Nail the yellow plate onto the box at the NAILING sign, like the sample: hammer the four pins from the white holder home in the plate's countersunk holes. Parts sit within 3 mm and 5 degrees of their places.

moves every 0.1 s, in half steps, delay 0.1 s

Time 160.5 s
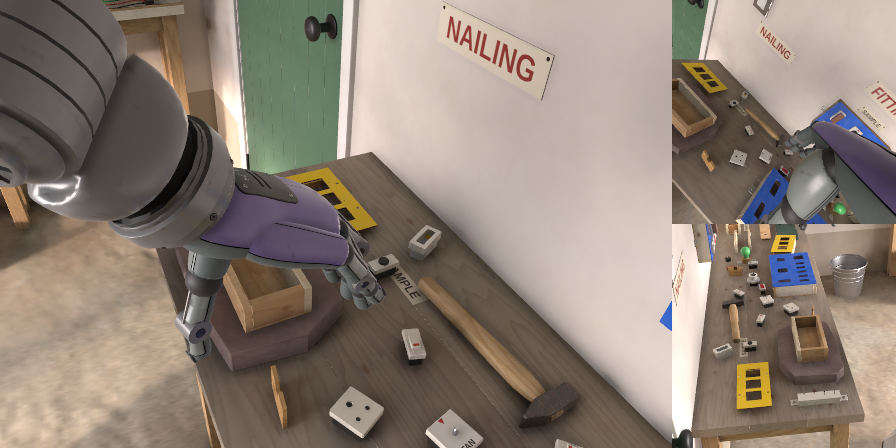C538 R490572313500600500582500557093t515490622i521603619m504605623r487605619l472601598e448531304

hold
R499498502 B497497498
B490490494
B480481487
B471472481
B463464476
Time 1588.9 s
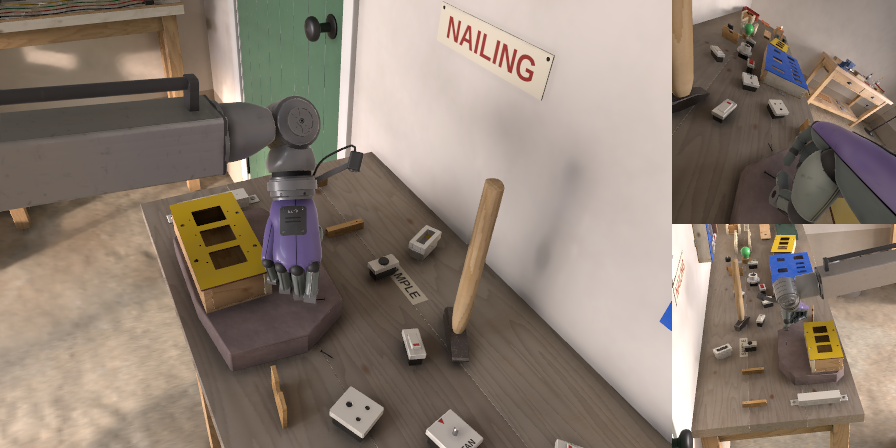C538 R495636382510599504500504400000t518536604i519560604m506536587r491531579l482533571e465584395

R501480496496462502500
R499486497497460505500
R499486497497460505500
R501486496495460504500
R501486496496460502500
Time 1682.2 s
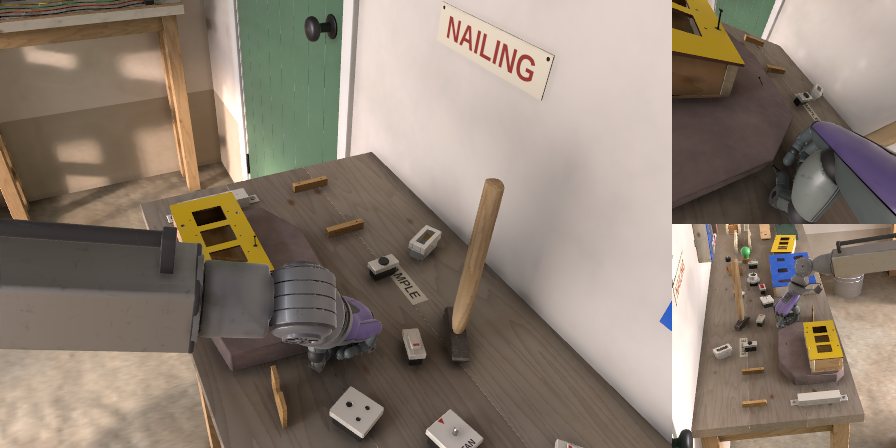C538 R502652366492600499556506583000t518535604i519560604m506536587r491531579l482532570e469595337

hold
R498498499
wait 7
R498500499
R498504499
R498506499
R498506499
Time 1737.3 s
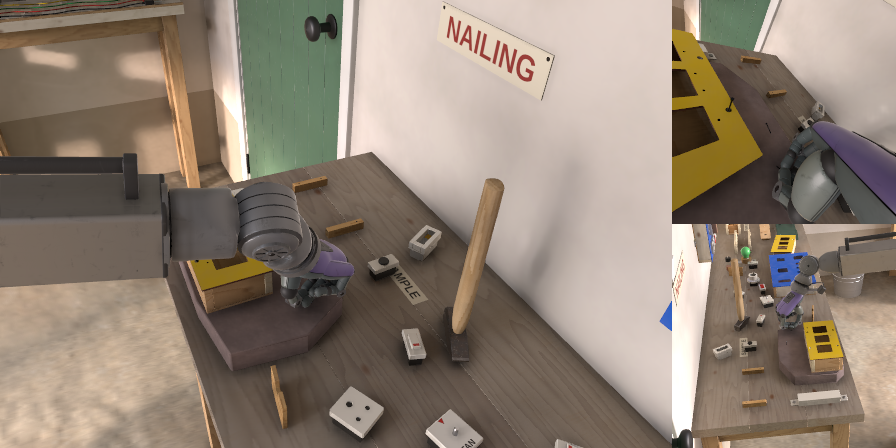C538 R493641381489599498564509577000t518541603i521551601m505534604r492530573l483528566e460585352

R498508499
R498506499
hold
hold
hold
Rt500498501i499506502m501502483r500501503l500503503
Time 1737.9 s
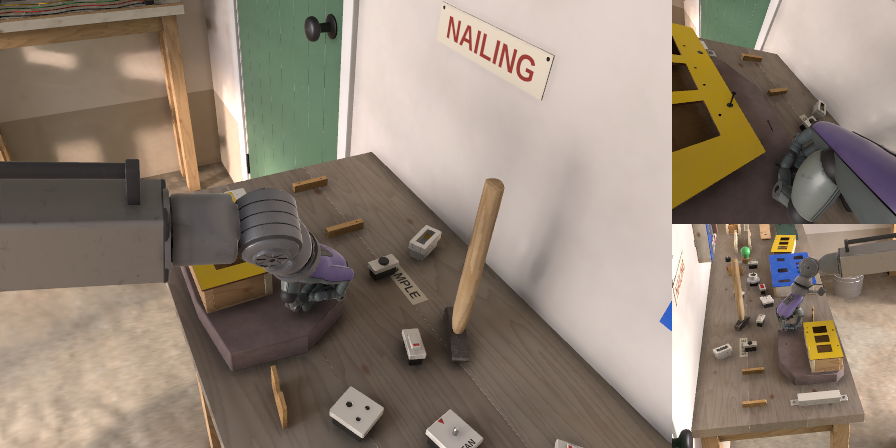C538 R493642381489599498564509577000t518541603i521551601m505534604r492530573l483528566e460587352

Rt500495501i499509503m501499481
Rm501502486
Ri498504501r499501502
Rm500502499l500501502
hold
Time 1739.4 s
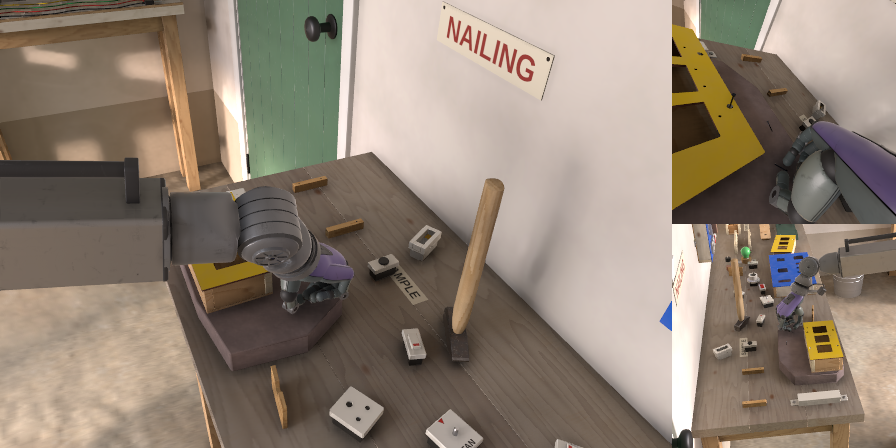C538 R493642381489599498564509577000t518536604i519560604m506536586r491532578l481532570e460586352

hold
R502490497
R506482494
R507478493
R505480492
R504486493
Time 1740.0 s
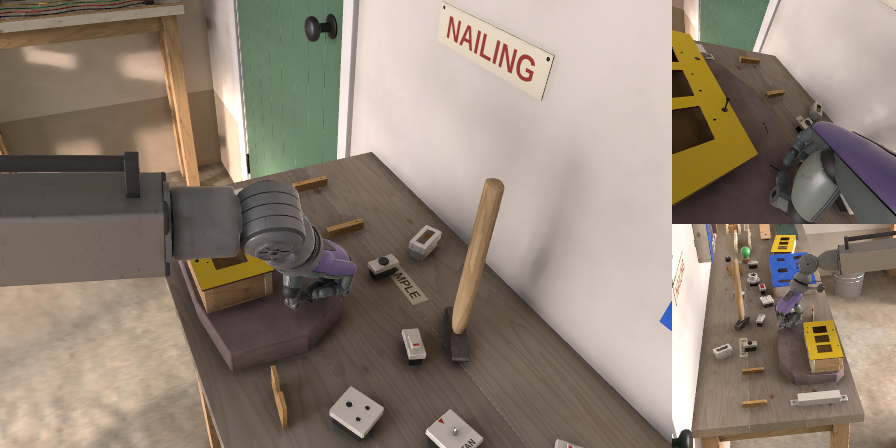C538 R494639381489599498564509577000t518536604i519560604m506536586r491532578l481532570e461584351

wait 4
R498498499
hold
hold
R497500501500496500500
R494504501500494500500
R494506501500494500500
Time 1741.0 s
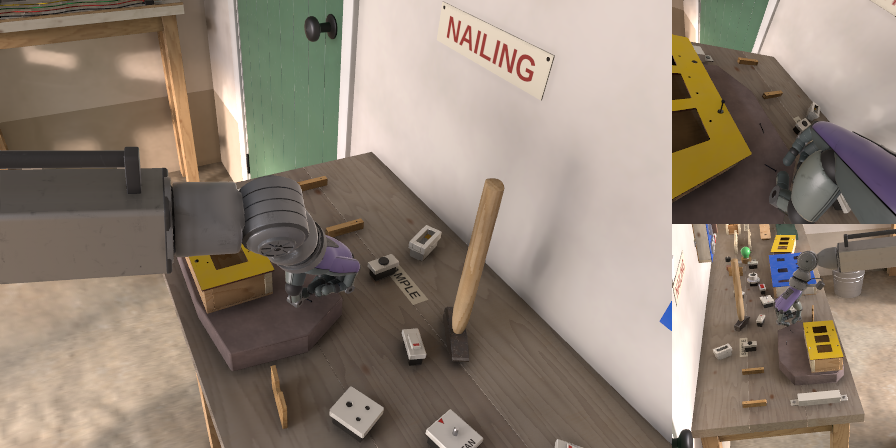C538 R495638380489599497563509577000t518536604i519560604m506536586r491532578l481532570e462583351

R494506501500494500500
hold
hold
hold
R498498499
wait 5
R499504502500498500500
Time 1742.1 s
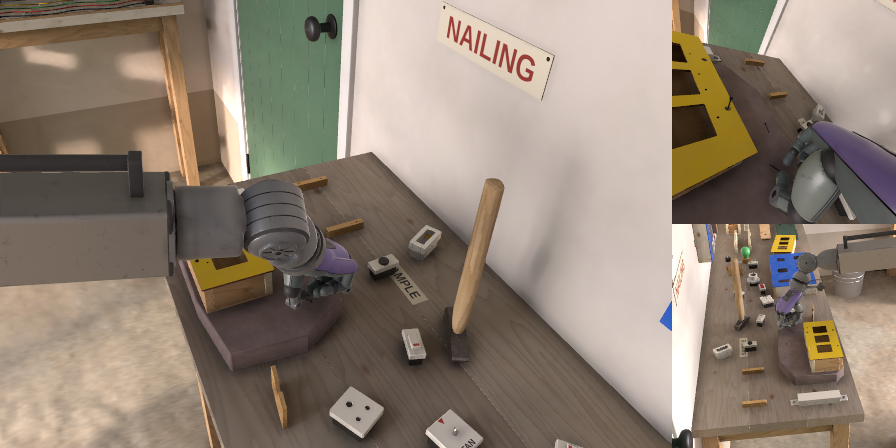C538 R494639381489599497560509580000t518536604i519560604m506536586r491532578l481532570e462584351

R501508503
R501512506500498500500
R501510506500498500500
R501506503
hold
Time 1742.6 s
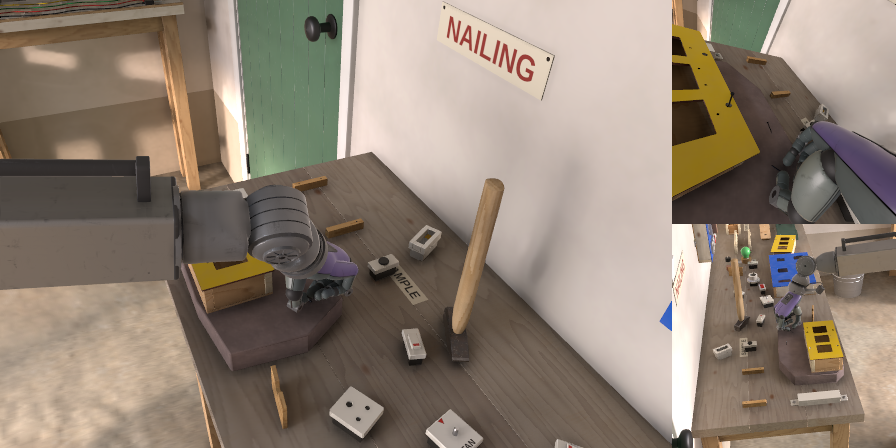C538 R495642382489599496558509581000t518536604i519560604m506536586r491532578l481532570e463586352

hold
R498498499
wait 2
R498498499
hold
R497498501
hold
R498498499
hold
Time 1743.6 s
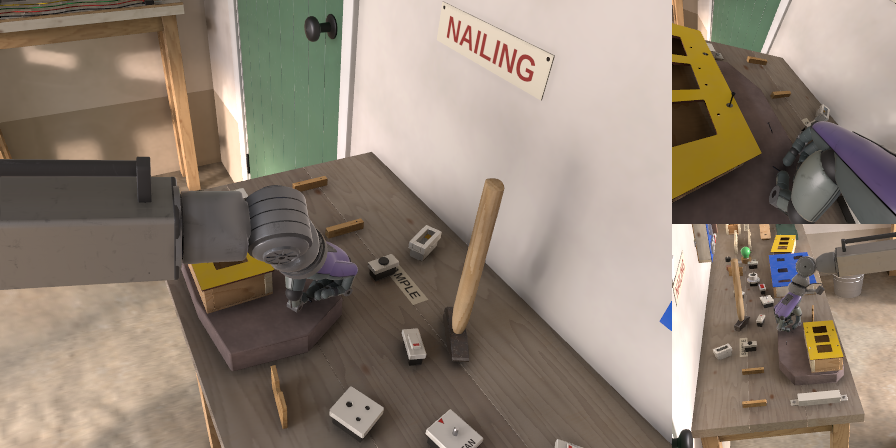C538 R494642382489599497558509581000t518536604i519560604m506536586r491532578l481532570e462586352

hold
hold
R498500499
R498504499
R498506499
R498506499
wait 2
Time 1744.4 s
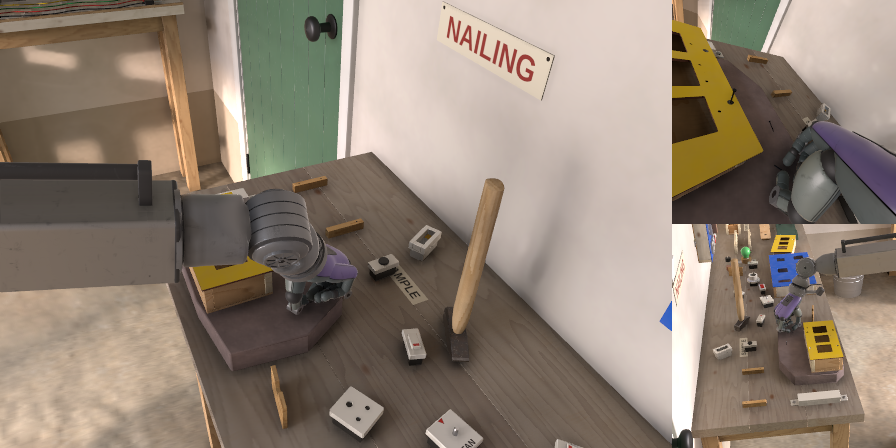C538 R494643382489599497558509581000t518536604i519560604m506536586r491532578l481532570e462587352

Ri500501501
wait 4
R498502499
hold
Ri499501502
hold
Ri499502502
hold
hold
Rt500501500i500500501
R499504497t500503499i500497499m500500499r500499499l501500500
Rt500506497i501494497m500499496r501499496l501500497
Rt501509495i502492495m500498496l502499496
R498502499t501507497i501494497m500498496r500499496
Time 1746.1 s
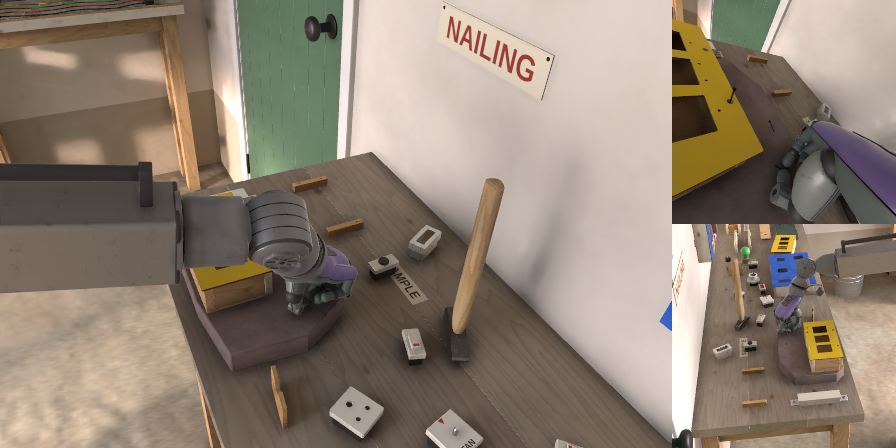C538 R494644382489599497558509581000t518538603i519557602m506536585r491531577l482532569e463588352

R498502499t500497503i499504503m500501503r500500502l500501502
R498504499i499504503m500501503l500501502
R498504499l500501502
R498506499i499504503m500501502l500501502
Rt500496503i499505503l500500503
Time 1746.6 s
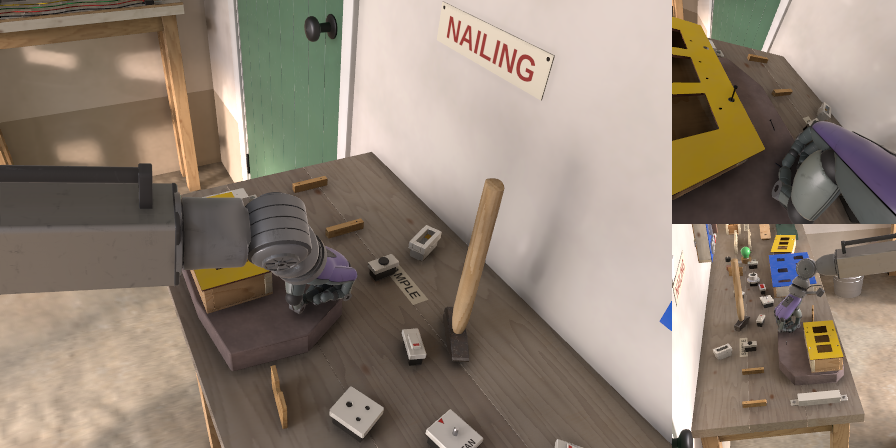C538 R494644382489599497558509581000t518541602i520555601m506535585r492531577l482532568e463588352

Rt499495503l500500502
Ri498506504
Rt499494504i498507505
hold
Ri498508505
Rt500495504i498508505
Ri498509506
hold
Ri498509506
Rt500498502i499503503
R500506500t500503501i500498501
Ri500497500
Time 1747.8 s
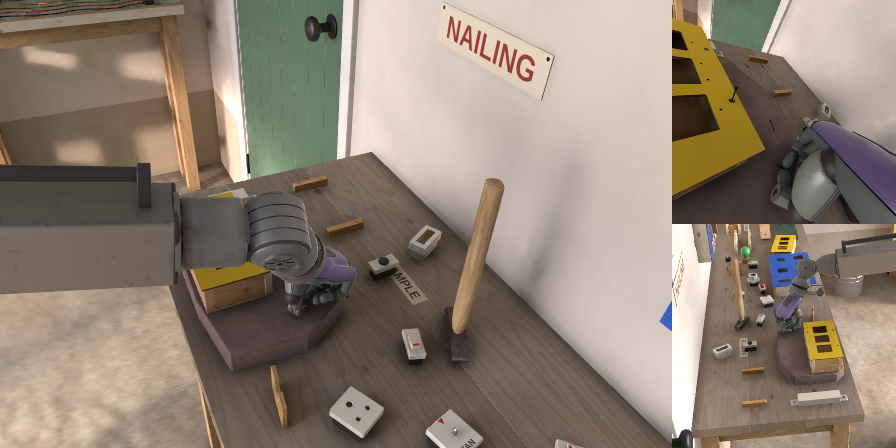C538 R494644382490599497558509581000t517538604i519556603m506536586r492531578l482532570e462588352

Rt500504501
R498504499
Rt500502501i500499500
R500504500
Rt500502501
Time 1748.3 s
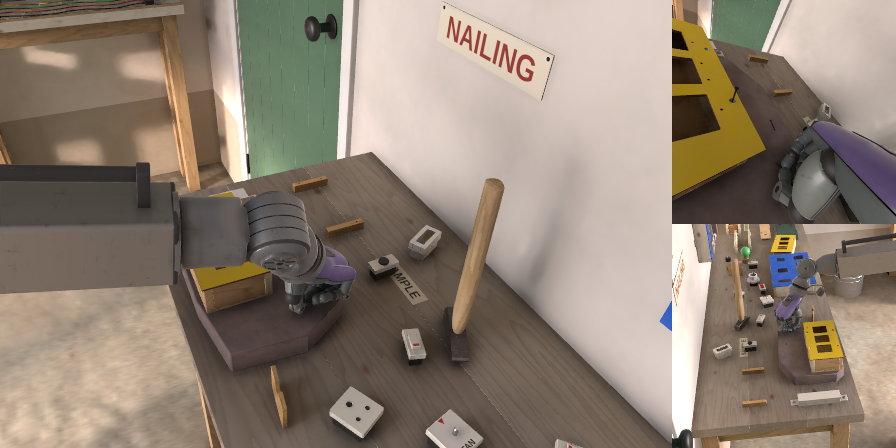C538 R494644382489599497559509581000t517541603i520554603m506536586r492531578l482532570e462588352

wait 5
Rt501499500i501498499
Rt501502498i501496497m500499498r500499497l500500498
Rt501504497i501494496m500498496r500499496l501499496
R500504500m500498496r500499496l502499496
Rt501505498i501495497m500498496r500499496l502500496
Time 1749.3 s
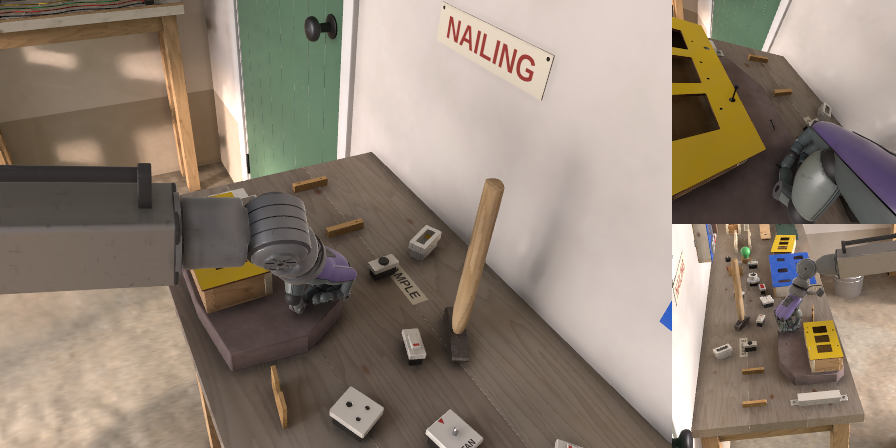C538 R494644382489599497558509581000t517542602i520551601m506535584r492530576l482531567e462588352

Rm500498496r500499496l502500496
R498504499m500499496r500499496l501499496
Rm500499496r500499496l500499496
Rm500499496r500499496l500499496
Rm500499496r500499496
